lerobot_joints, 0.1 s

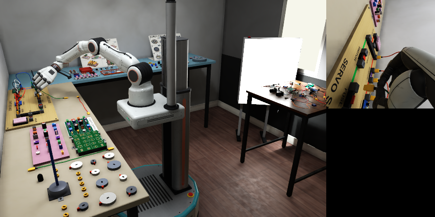R joints 62 62 52 -84 -103 42, 612 -518 941, 75 -7 -66, 22 96 15, 0, tips 24 56 154, 27 73 157, 9 62 99, -14 58 89, -31 57 80. Torso joints 529. Base. Camera 604 1379 1516, -41 -82 -39, -89 45 -2
{"j1.pos": 61.5, "j2.pos": 62.4, "j3.pos": 52.4, "j4.pos": -84.0, "j5.pos": -103.3, "j6.pos": 41.6, "grip.pos": 0, "thumb_x.pos": 24.3, "thumb_y.pos": 55.6, "thumb_z.pos": 154.4, "index_x.pos": 27.0, "index_y.pos": 73.0, "index_z.pos": 156.6, "middle_x.pos": 9.0, "middle_y.pos": 61.5, "middle_z.pos": 99.3, "ring_x.pos": -13.9, "ring_y.pos": 58.0, "ring_z.pos": 88.8, "little_x.pos": -30.7, "little_y.pos": 56.7, "little_z.pos": 80.3, "t1.pos": 528.5, "forward.pos": 0.0, "left.pos": 0.0, "turn_left.pos": 0.0}

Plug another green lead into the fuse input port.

{"j1.pos": 61.6, "j2.pos": 63.0, "j3.pos": 53.1, "j4.pos": -83.9, "j5.pos": -102.5, "j6.pos": 39.7, "grip.pos": 0, "thumb_x.pos": 24.3, "thumb_y.pos": 59.6, "thumb_z.pos": 152.4, "index_x.pos": 27.0, "index_y.pos": 69.0, "index_z.pos": 154.6, "middle_x.pos": 8.9, "middle_y.pos": 61.7, "middle_z.pos": 99.7, "ring_x.pos": -13.9, "ring_y.pos": 58.0, "ring_z.pos": 87.8, "little_x.pos": -29.4, "little_y.pos": 56.8, "little_z.pos": 79.9, "t1.pos": 528.6, "forward.pos": 0.0, "left.pos": -0.2, "turn_left.pos": 0.0}
